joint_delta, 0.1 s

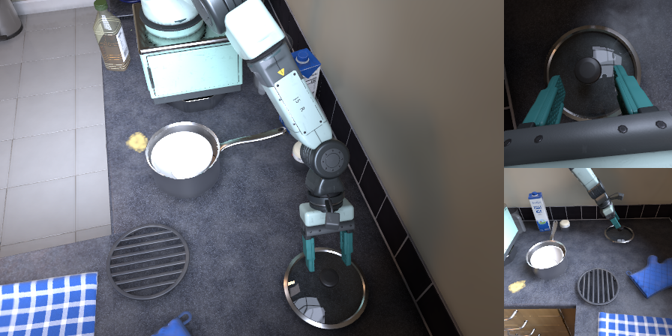R joints -10 65 19 79 -87 26 -84, 653 171 89, 56 -4 -83, -7 -100 0, 64. Camera 975 -74 884, -58 15 -80, 24 97 1

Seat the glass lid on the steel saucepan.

R499520498478501497492500
